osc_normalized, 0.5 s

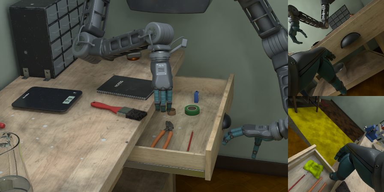R 439 96 957, -19 -5 -98, 94 29 -20, 47, tips 15 16 124, 21 78 125, 4 78 125, -12 78 121. L 280 325 720, 1 -48 -88, -1 88 -48, 96, tips 15 12 123, 21 -106 124, 4 -106 125, -13 -107 122. Camera 1731 454 1637, -85 -29 -44, -30 95 -4

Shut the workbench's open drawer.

[0.029, -0.030, 0.037, 0.000, 0.000, 0.000, 0.02, 0.000, 0.000, 0.000, 0.000, 0.000, 0.000, 0.000, 0.000, 0.000, 0.000, 0.000, 0.000, -0.001, -0.021, 0.001, 0.000, 0.000, 0.000, -1.00, 0.000, 0.000, 0.000, 0.000, 0.000, 0.000, 0.000, 0.000, 0.000, 0.000, 0.000, 0.000]
